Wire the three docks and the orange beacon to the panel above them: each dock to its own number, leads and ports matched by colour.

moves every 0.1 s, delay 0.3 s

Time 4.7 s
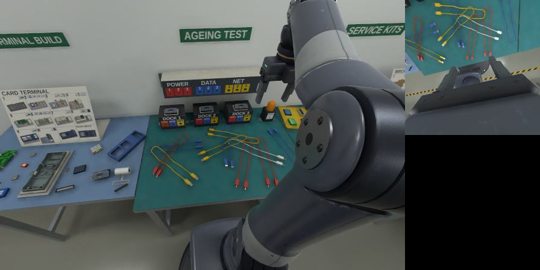C547 R553573355499600505599500513072e534527271 E494547

R527538525505498501500
R527538525505498500500
R527538525505497500500
R527538525504497501500
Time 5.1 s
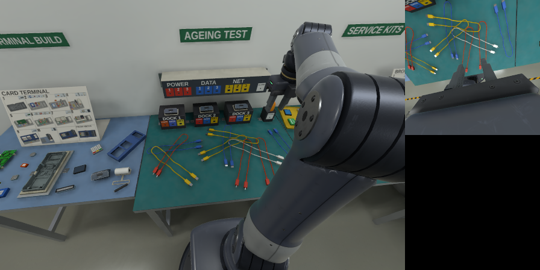C547 R564590366498599511599500517036e538529280 E494547

R526537525504498501500
R526538525505498500500
R526537524505498500500
R527536524505498501500
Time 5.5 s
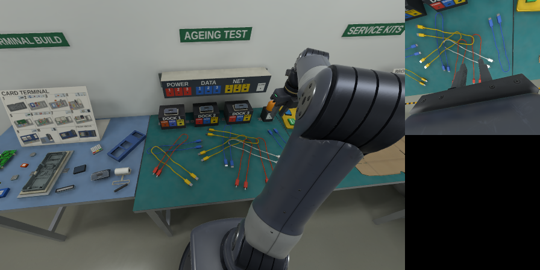C547 R576607377496598517598501521029e545532292 E494547

R527537525505497501500
R526538525505497501500
R526538525505498501500
R526537525504498501500
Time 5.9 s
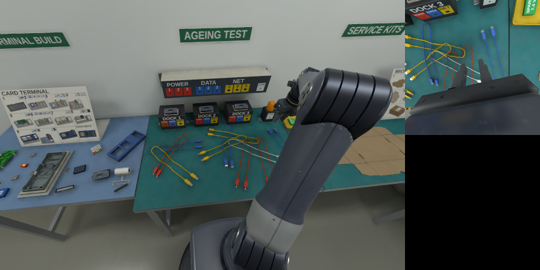C547 R587623388494597523597500524029e554539304 E494547

R525537524504498501500
R520536519504498500500
R514534513503499500500
R507525506
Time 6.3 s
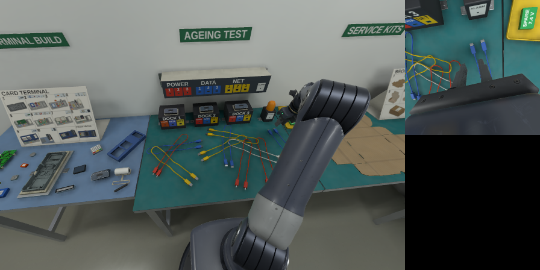C547 R598640399491595529596501528029e564551316 E494547

R502514502501500500500
R500505499
R500503499
R500501499
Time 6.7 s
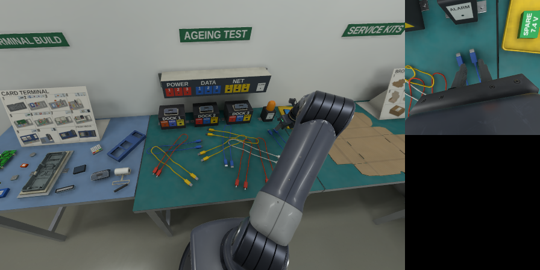C547 R605654405490594532596500530029e571561323 E494547

R499500499
hold
hold
hold
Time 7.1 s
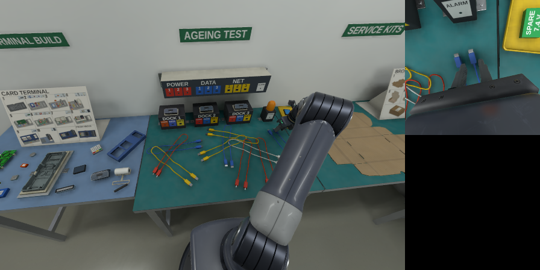C547 R605656406490594533596500530029e571562323 E494547

hold
hold
hold
R500499498
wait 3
R499501503
R499504507
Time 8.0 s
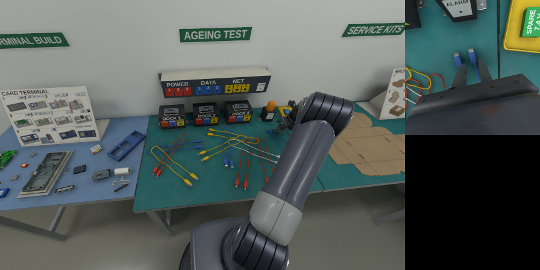C547 R605656405490594533596500530029e571562323 E494547

R499510508
R499513507
R499513504500501500500
R499510502
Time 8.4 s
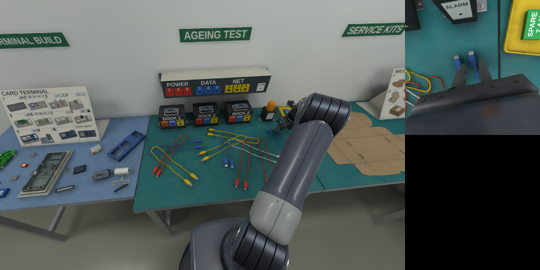C547 R605658407490594532595500530029e572563324 E494547

R500505500
R499503499501500500471
hold
R499503499
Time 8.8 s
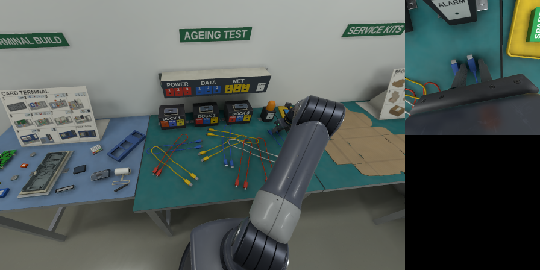C547 R605662409490594533596500529029e572567327 E494547

hold
hold
hold
hold
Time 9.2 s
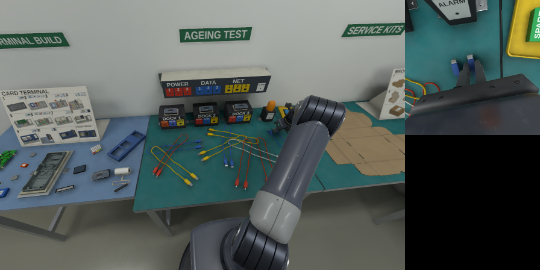C547 R605662409490594533596500529014e572567327 E494547

hold
R499498499
R498491499
R494478499
R487470498500501500500
R472476497500503500500
R458489496500504500500
R450496495500505500500
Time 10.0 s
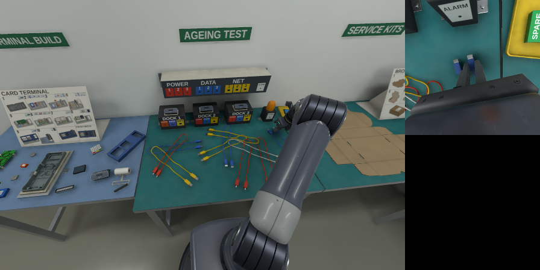C547 R604658409490594533596500529014e571564325 E494547

R450499494500505500500
R449500494500505500500
R450500495500505500500
R451499495500505500500
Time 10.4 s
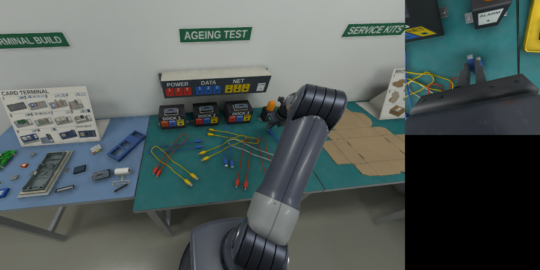C547 R588652407492594534597500523014e561555322 E494547

R451500497500505500500
R460502506
R472503516500502500500
R486503517
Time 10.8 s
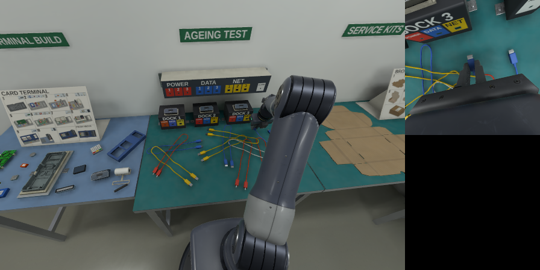C547 R566652405495594534599500516014e550549320 E494547

R495502512
R500501506501500501500
R500500503
R500499501
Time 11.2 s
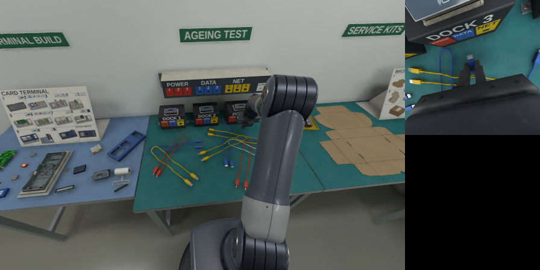C547 R553653410496594534599499512014e544550323 E494547

R500499500
hold
hold
hold
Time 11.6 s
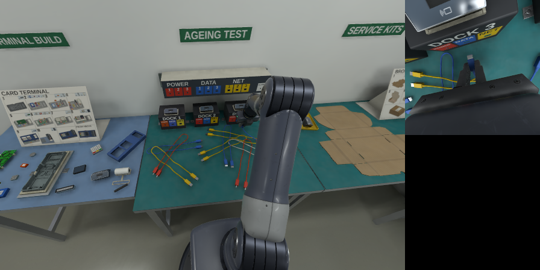C547 R553654412496594535599500512014e544551324 E494547

R500499505501501500500
R500499511
R500499513
R499499513501500499500
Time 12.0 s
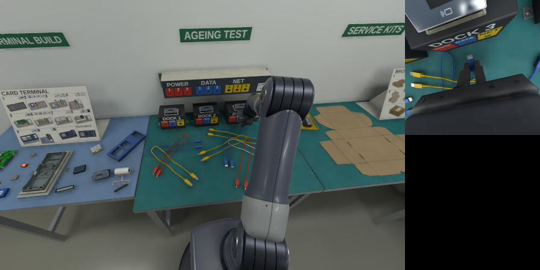C547 R553654412496594535599500512014e544551324 E494547

R499499511
R499499509501500500500
R500498509
R499499511
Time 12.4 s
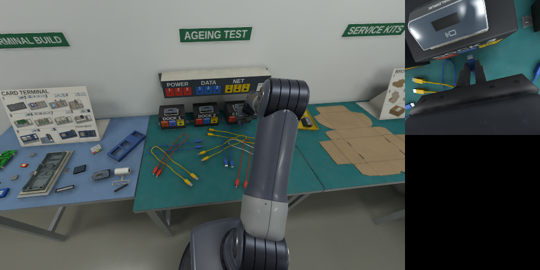C547 R553654418496593536599500511014e544554327 E494547

R499500515
R499500517
R499500515
R499500514
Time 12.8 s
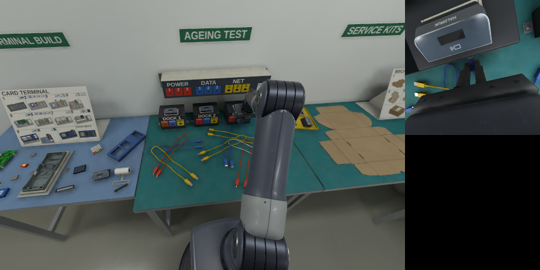C547 R553654421496594535599500511014e544556329 E494547

R500500509
R500500504
R500500503
hold
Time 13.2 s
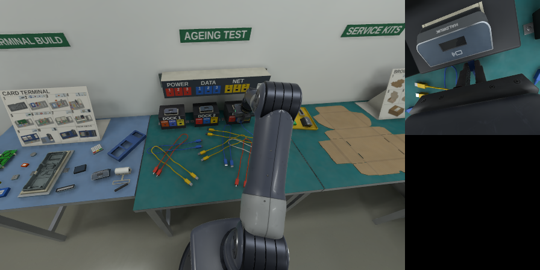C547 R552654423496594534599500511014e544558332 E494547

hold
R500500504502500500510
R500500504502500500505
hold
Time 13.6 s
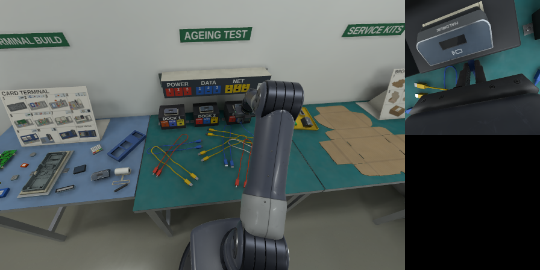C547 R553654422497594535599500511014e544556330 E494547

hold
R500498498500501500511
R501494494
R501489488
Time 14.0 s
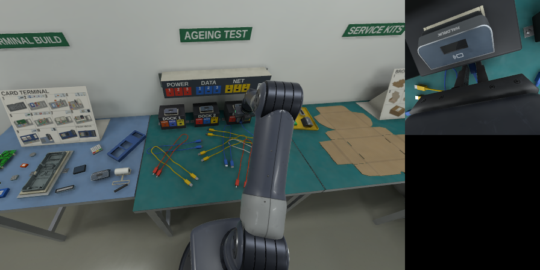C547 R553654423497593536599499511019e544557330 E494547

R502483479
R501480471500498500500
R494483467500492500500
R485490468500484500500
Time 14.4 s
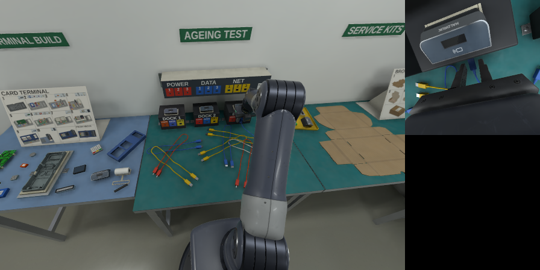C547 R553652420497593536599499510030e543554327 E494547

R476496479499478501500
R470500490499474501500
R467502496499472500500
R468502496499472500500
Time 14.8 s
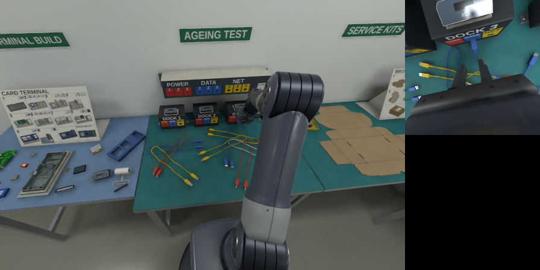C547 R550645408493593536598499522030e542545317 E494547

R468501496499472500500
R468501496500472500500
R468502496500472500500
R469502496499472500500
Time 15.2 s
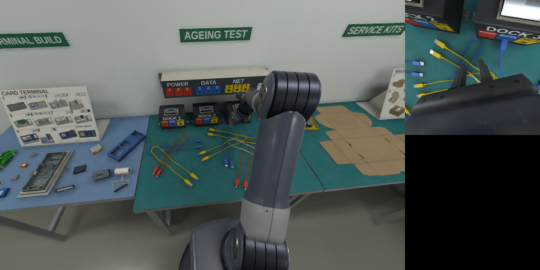C547 R537646404479593529581500559030e540545318 E494547

R469501496499472500500
R469503496500473500500
R472509496500476500500
R478515496500481500500
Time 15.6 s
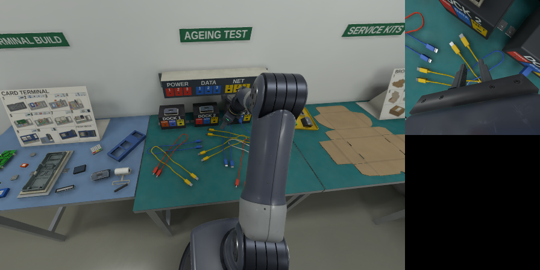C547 R523647403470594517550500587030e536548321 E494547

R488515497500489500500
R497511499
R500506499
R500503499500500500500
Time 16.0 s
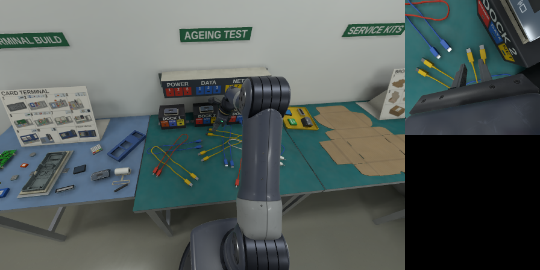C547 R511651401467594505516500599030e532552326 E494547

hold
R501500500
hold
hold
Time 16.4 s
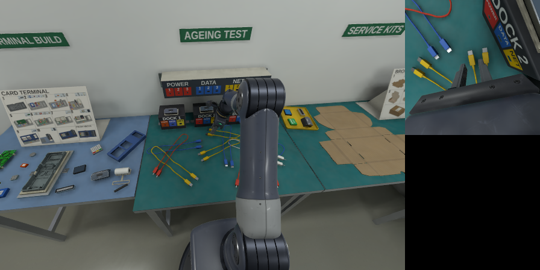C547 R510654401467594504513500599030e531554328 E494547

hold
hold
hold
R501499499
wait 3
R498502498501502501500
R496506498501504501500
R495511498500505500500
R495516498500505500500
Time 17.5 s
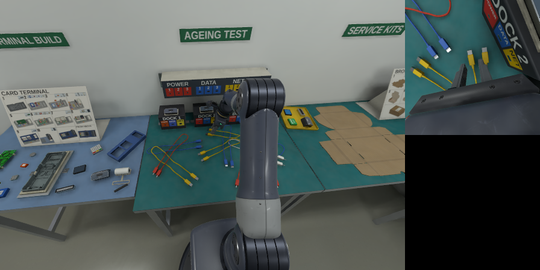C547 R510655401467594504513500599030e532554328 E494547

R497515498
R500511498
R501505499
hold
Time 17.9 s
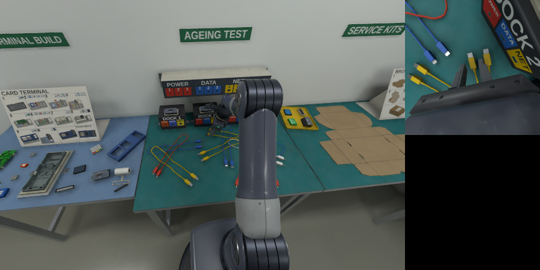C547 R508659401466594507520500598030e531555329 E494547

R500500500500500500471
hold
hold
hold
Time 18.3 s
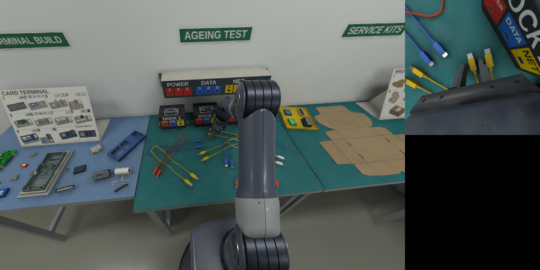C547 R508662401466594507520500598029e530556330 E494547

hold
hold
hold
hold
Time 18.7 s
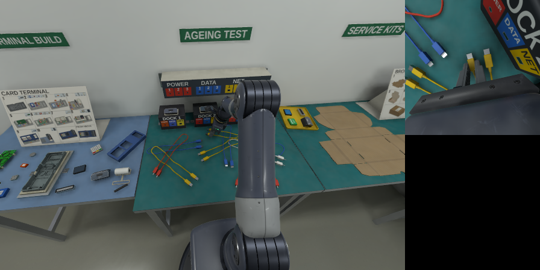C547 R508662401466594507520500598014e530556330 E494547

R501495499
R502487499500501500500
R507475500500504500500
R515469501500508500500
R530476504500516500500
R543486506500524500500
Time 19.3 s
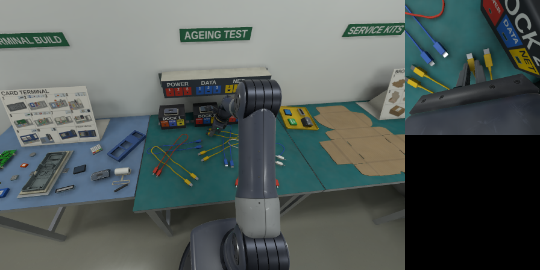C547 R508660401466594507521500598014e531555329 E494547

R550493507500527500500
R551495507500528500500
R551497507500528500500
R550497507501528500500
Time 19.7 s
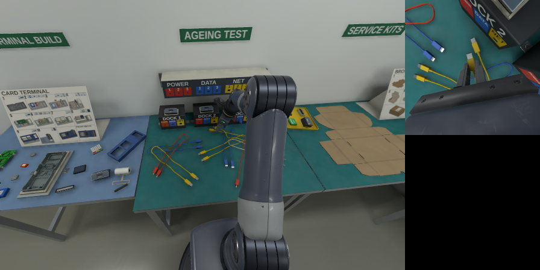C547 R520651403469594515543500590014e536550324 E494547

R550497506501528500500
R548498504500528499500
R547499502500529499500
R542503501500528500500
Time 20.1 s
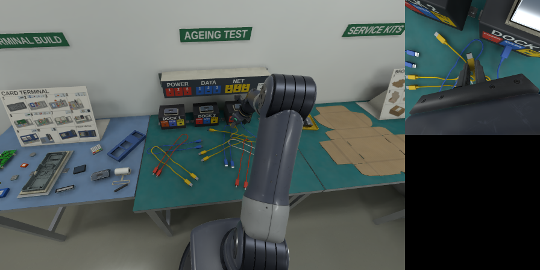C547 R542649406477594527576500565014e543549321 E494547

R528509504500523500500
R514514508500518499500
R504511510500510499500
R500505510
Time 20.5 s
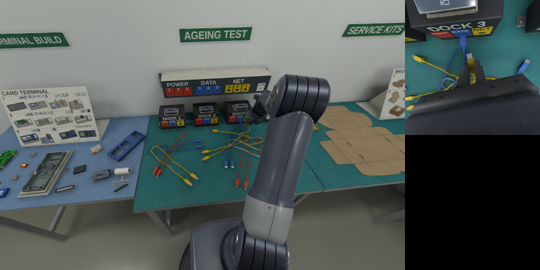C547 R562649408489594534596501528014e549549320 E494547

R499501506
R499500503
hold
R500499500
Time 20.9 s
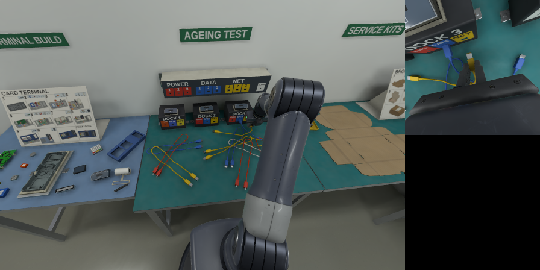C547 R565654412496594535599500511014e549552324 E494547

hold
hold
hold
R499499505501501500500
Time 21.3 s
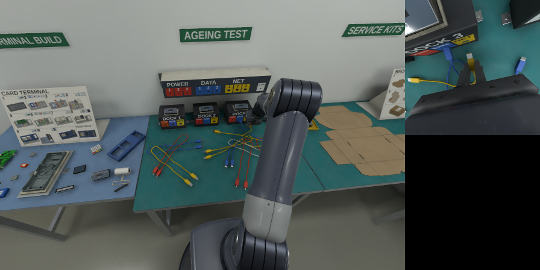C547 R565654413496594535599500511014e549553325 E494547

R499499511502501500500
R498500513502500500500
R499499512
R499499510501500500500
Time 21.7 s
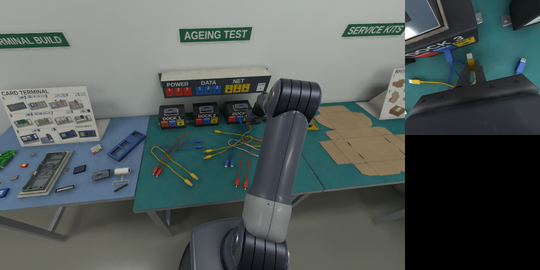C547 R565654415496593536599500511014e549553325 E494547

R500499509
R499499510
R499500514
R498500518
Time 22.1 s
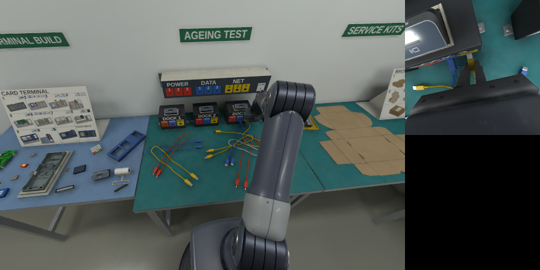C547 R564654420496593537599500511014e549556328 E494547

R498500520
hold
hold
R500500510
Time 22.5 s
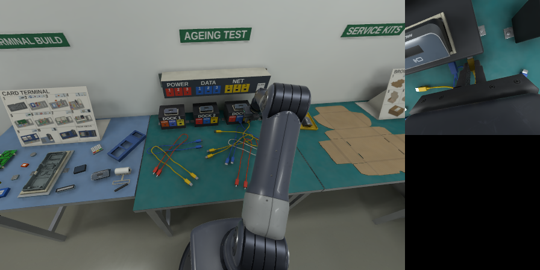C547 R564653423496594534599501511014e549559331 E494547

R500500505
R500500504
hold
hold
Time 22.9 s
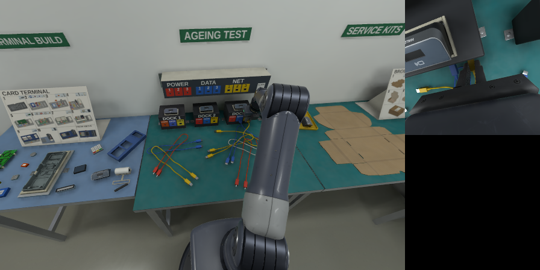C547 R564653423496594535599500511014e549559332 E494547

R499500505502500500510
R500500505502500500505
R500501502
hold
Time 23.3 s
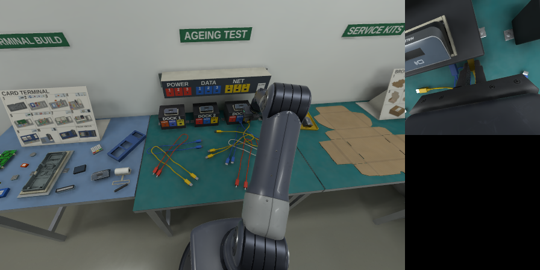C547 R564654423496593536599500511014e549559331 E494547

R500498498500500500511
R500493493
R501487486
R503481474
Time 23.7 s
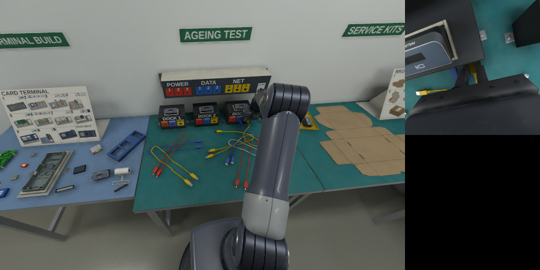C547 R564654424496593537599500511019e549559330 E494547

R503480463500498500500
R500484456500490500500
R496492454500481500500
R494497457499474500500
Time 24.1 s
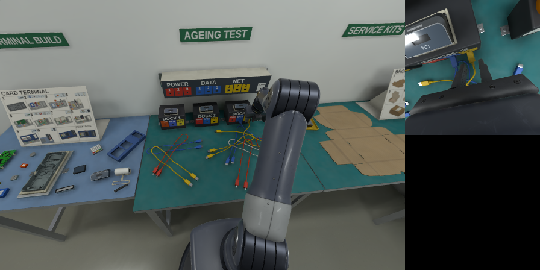C547 R564648416496593537599500511030e549553325 E494547

R492499462499471500500
R491501465499470500500
R490501464500469500500
R491501464500468500500
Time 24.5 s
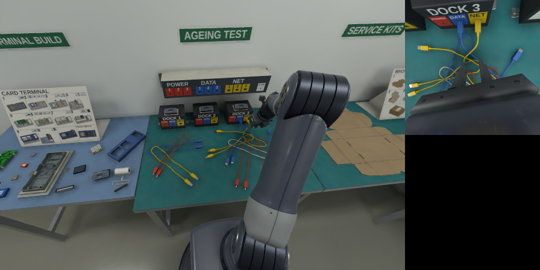C547 R563645398486593534592500540030e549544313 E494547

R491500465499469500500
R491500465499469500500
R491501465500469500500
R491501464500469500500
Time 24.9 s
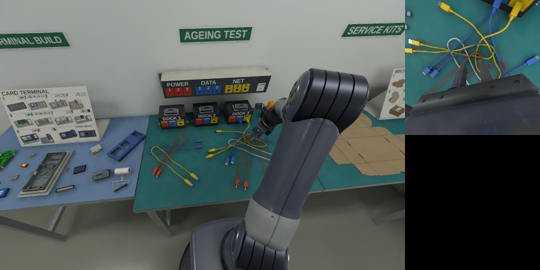C547 R559646382472593524564499577030e550540307 E494547

R492500465500470500500
R492501465499470500500
R491501464499469499500
R492500465500469499500
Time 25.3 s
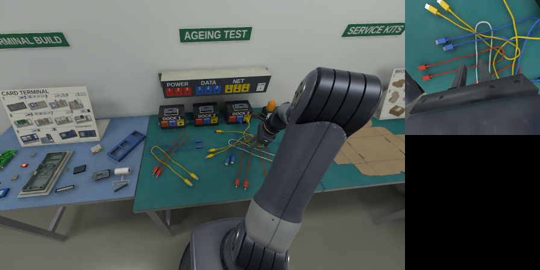C547 R555646367465593509523499597030e550538303 E494547

R492500464500469500500
R492501465500470500500
R491501465500470500500
R492501465500469500500
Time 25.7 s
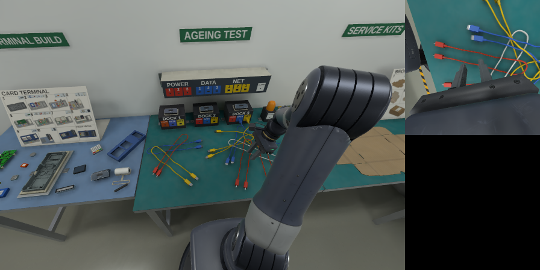C547 R552647352466594493478500597030e548536299 E494547

R492502465500470500500
R493507467500472500500
R494513472500476500500
R496515484500485500500
